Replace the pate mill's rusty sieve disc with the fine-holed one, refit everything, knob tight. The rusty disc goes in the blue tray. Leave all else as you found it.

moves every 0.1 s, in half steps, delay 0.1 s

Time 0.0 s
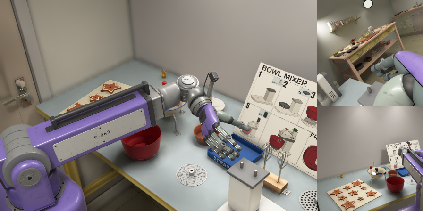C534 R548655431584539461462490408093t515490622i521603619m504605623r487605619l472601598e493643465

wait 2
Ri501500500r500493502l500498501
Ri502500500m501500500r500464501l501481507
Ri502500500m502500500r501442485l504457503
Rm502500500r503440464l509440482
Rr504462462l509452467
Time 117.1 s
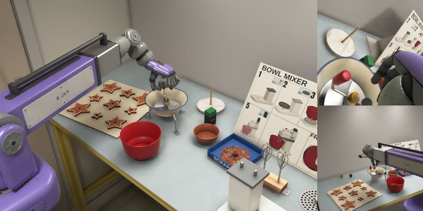C534 R498674528504598481600496497012t518526604i518569605m507537587r491531578l482532570e455625512

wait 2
R500498496
Rt500499501i499502503m499500501
Rt500494507i500510510m499506509
R501498498t501482515i500521514m498525528
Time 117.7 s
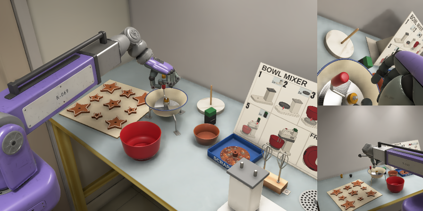C534 R498673528504598481600496497013t518526605i518570606m506537587r491531578l482532570e455624512

Rt499471515i503528510m498547533
Rt499473510i506523504m501554524
Rt498482503m502544509
Rt498491500i504505499m502525501
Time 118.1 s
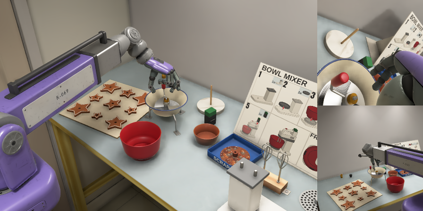C534 R498673528504598481600496497076t517499622i520599620m504580622r491531578l482532570e455624513

hold
Rt499500500i501500500m500501500
R500494504501498498500t499505500i500497501m500495500
R500488516504496497500t500509500i500494502m500491500
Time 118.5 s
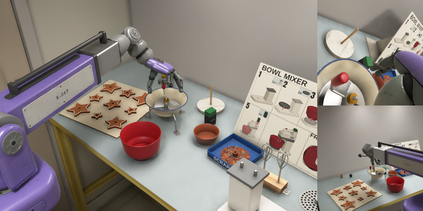C534 R498672528504598481600496497093t515491622i524603619m506603623r491531578l482532570e455624513

R501488539512488495500t500511500i500491503m500490500
R504492562522480489500t500511500i500490503m500489500
R505502581531468481500t500511500i500490502m500489500
R506512595538456473500t500511500i500490501m500489500
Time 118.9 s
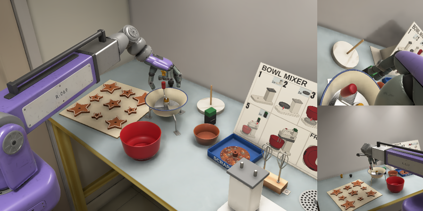C534 R498671536509599489600492505076t515502622i524594622m506592623r491531578l482532570e454623514

R505520606538446473500t500509500i500489501m500489500
R506522613532438476500t500506500i500489500m500489500
R509526619516432484500t500505500i500489500m500489500
R512532621498432495500t500505500i500492500m500494500
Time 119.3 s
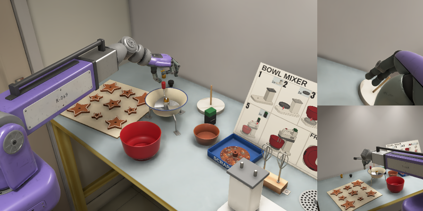C534 R500674559524595518589471534051t515514622i524581623m506578623r491531578l482532570e453633515

R514540622481436505500t500506500i500496500m500496500
R517546617468442516500t500507500i500497500
R514552602465450522500t500499499i500496499m500497499r500500499
R510554577472462521500t500505498i499494499m500496498r500499496l501500497
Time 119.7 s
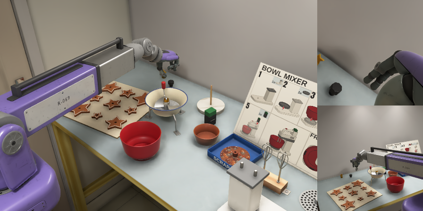C534 R502683583513598515566480572037t515520622i524573623m506571623r491531578l482532570e467637531

R504550546481476514500t499501500i500499500m500501500r500500499l501501501
R503540523488486509500t500501500m500501500
R501526507t500504500i500499500m500499500r500500499l501500500
R502514501499496502500t500500501i500501500m500501500r500500501l500500501
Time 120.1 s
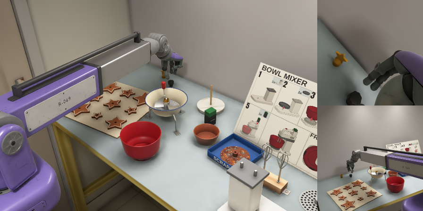C534 R503693594501600501552499585033t515522621i524570623m506570622r491531578l482532569e479641547

R501506498t500502500i500499500m500500501r500499500
Rt500500501i500502500m500502500
Rm500501500
hold
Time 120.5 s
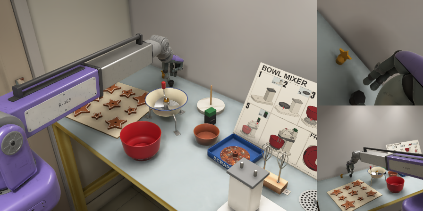C534 R504696595500600500551500586031t515524622i524570623m506571623r491531578l482532570e480643547

hold
R497508496
R497520496502500501500
R497526496
R499524497
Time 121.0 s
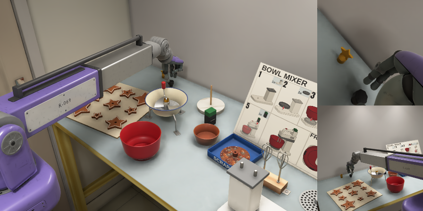C534 R503698595500600500551500586032t515524622i524571623m506571623r491531578l482532570e479645547

R499516497
R501510498
hold
hold
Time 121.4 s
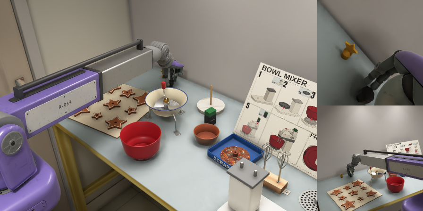C534 R503702595500600501551500586032t515524622i524571623m506571623r491531578l482532570e479648547

hold
hold
hold
R498496495
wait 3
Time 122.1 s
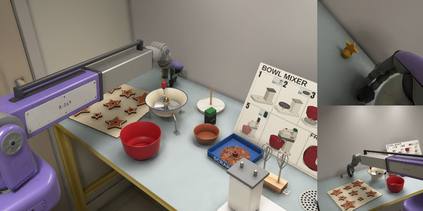C534 R503703594500600501551500586032t515524622i524571623m506571623r491531578l482532570e479648547

Rt500503499m500499500
Rt500506499i500497500m500496500
hold
Rt500504500i500497500m500496500
Rt500503500i500497500m500496500
Rt499500500i500497500m500496500
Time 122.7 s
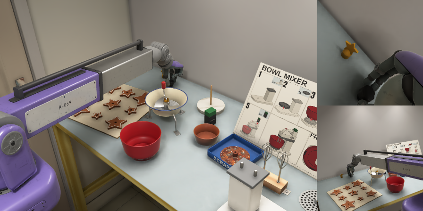C534 R503703595500600501551500586023t515530622i523568623m506567623r491531578l482532570e479648547

Rt500498500i500496500m500501500
Ri500496500
Ri500496500
Rt500507498i500499499m500496499r500500499
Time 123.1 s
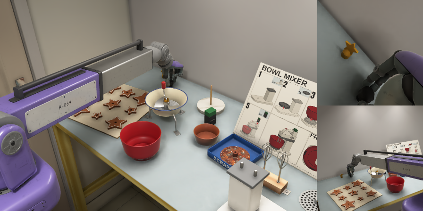C534 R503702595500600501551500586023t515528622i524565623m506567623r491531578l482532570e479648547

Rt501513497i499498499m500493498r500499496l501499497
Rt501510498m500495499l502499496
R501494498i499496499m500496499r500499496
R499486497t501509497i499494499m500494498r500499496l502500496
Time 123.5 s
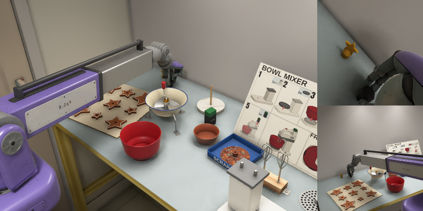C534 R503703594500600501551500586020t515530622i523566623m506565623r491530575l483531567e479648547

R500474496t501511497r500499496l501499496
R499454490505496496500r500499496l501499496
R499434481511490492500r500499496l501499496
R496416459522480485500r500499496
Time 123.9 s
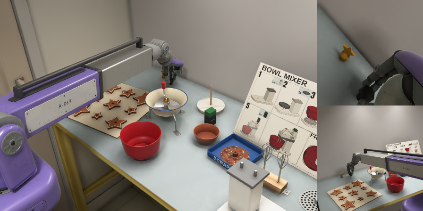C534 R503698594501600502550498587020t515530622i523565623m506565623r492529572l484530562e479645546

R494406437531472478500r500499496l500500498
R490408415533466473500t501511496i499493499m500493498r500499496
R491418397532460467500t501513495i499492498r500500496l500501499
R491428385520456468500t501515495m499492497l500501499
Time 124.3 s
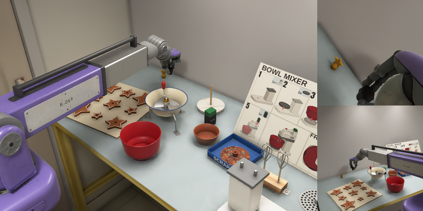C534 R502680584513597521532476592020t515530622i523565623m506565623r492528568l483530559e476636526

R491436381508454470500t502516494i499492498m499491497l500501499
R491444381490452481500r500500497
R492450379478452490500m500492497
R494460380466454504500
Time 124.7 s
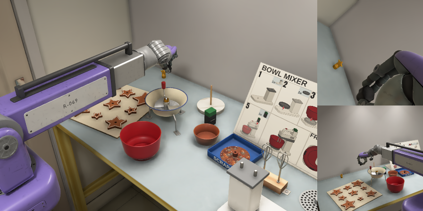C534 R500667561523592533496467594019t515531621i523565623m506564623r492528565l483531557e477628499

R497472379458456513500
R498496389458464518500
R498520405464470519500
R498540437472480517500
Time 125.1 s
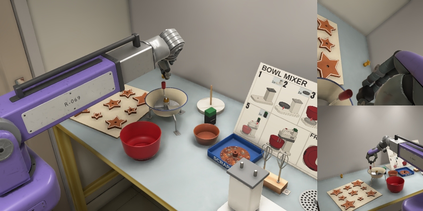C534 R499662537511598515469489594019t516531621i523565623m506564623r492528565l483531557e487617488

R500548463481486514500
R501538482488492509500
R500526491t500512496i499493498m500493497r500501498
R500514496497498501500t500510497i499494499m500494498l501500500
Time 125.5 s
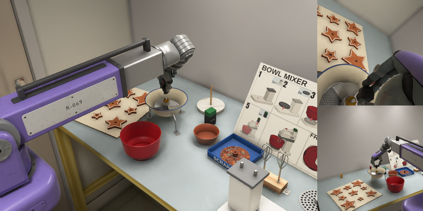C534 R498671527500600501459499591019t516531621i523565623m506564623r492528565l483531557e493622487

R499508497
R498504499500498500500
hold
hold
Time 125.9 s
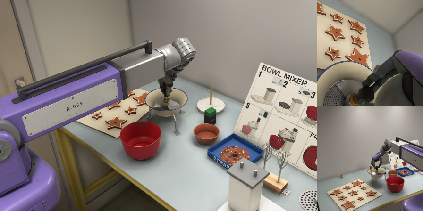C534 R498673527500600501458499591019t515530622i523565623m506565623r492529564l483531556e493623487

hold
hold
hold
R501500498
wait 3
R498500499
R497504501
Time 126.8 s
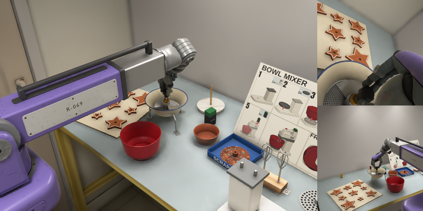C534 R498673527500600501458499591019t515530622i523565623m506565623r492529564l483531556e494623488

R498506499
R499506497
R501506498
R500504500
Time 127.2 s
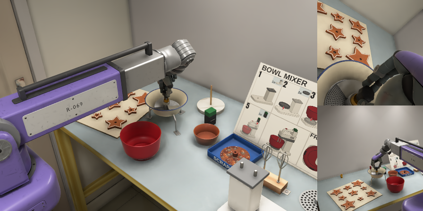C534 R498675527500600501458500591019t515530622i523565623m506565623r492529564l483531556e493624488

hold
Rt500513496m500494497
Rt500515495i500494498m500493497
Rt500517494i499493498
Ri499493498
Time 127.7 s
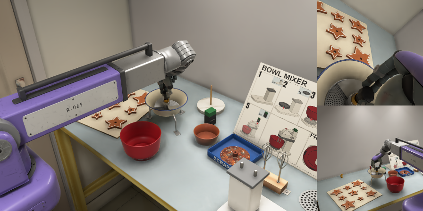C534 R498675527500600501458499591019t515530622i524564623m506564622r492529564l483531556e493625488

R499500497500510500500t501519493i499492498m499492496
R499500497500530500500m499491496
R498500499500556500500
R500500500500582500500t501517494m500492497
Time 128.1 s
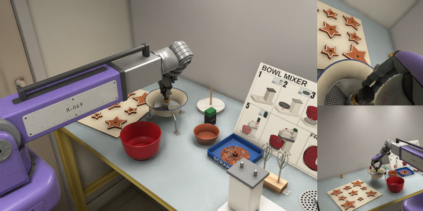C534 R498675527500600500477500597018t514530621i524564622m506564622r492529564l483531556e489625485

R498500499500598500500t502519493m500491497
R498500499500604500500
R499500497500606500500
R501500498501606498500
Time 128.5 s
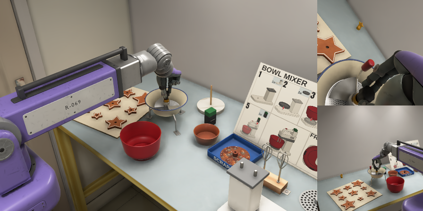C534 R498675527499600500537501593018t514530621i524564623m506564622r492529564l483531556e475625483

R501500498499606497500
R500500500498606499500
R501500498498608499500
R501500498498608499500
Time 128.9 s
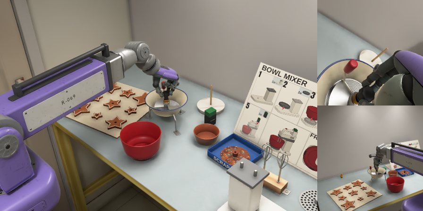C534 R498675527499600500594501535018t514531621i524564623m506564622r492529564l483531556e459625494

R501500498498608499500
R501500498498608499500
R501500498498608499500
R501500498497606501500
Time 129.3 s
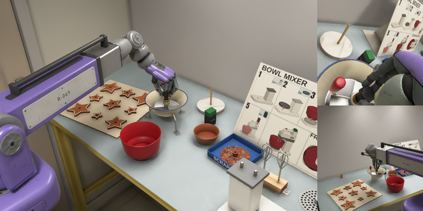C534 R498675528500600501595500470018t514531621i524564623m506564622r492529564l483531556e457625508

R502500497499606502500
R502500497499606502500
R502500497497596501500
R500500496496578503500t503519493i498491497
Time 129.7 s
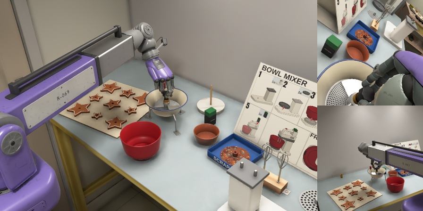C534 R498675528501600501550501414018t514530621i524564623m506564622r492529564l483531556e466625526

R500500496498554503500
R499500497499526502500
hold
hold
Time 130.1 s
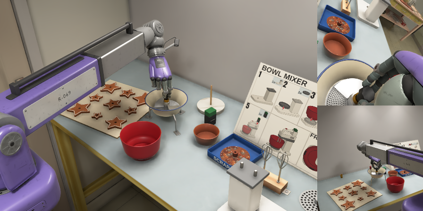C534 R498676528501600500521500402018t515530621i524564622m506564622r492529564l483531556e475625532

Rt502514495i499493498m500493497
R500500496501498503500t501505499i500498500m500498499r500500499
Rt500499500i500501500m500501500r500499500
R500498496500494500500r499500500
R501500498500478500500i500501500m500501500r500501500
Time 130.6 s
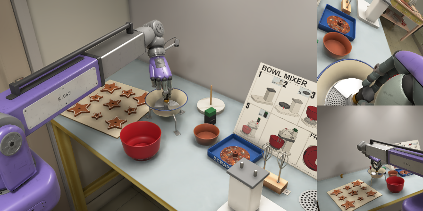C534 R498675527500600500521500402021t515529622i524565622m506564622r492528564l483531556e475625532

R501500498500458500500t500500499i500501500m500501500r500501500
R499498497500428500500t500498500i500503500m500504500
R499498497500404500500t500497500r500500499
R497498496500392500500i500501500
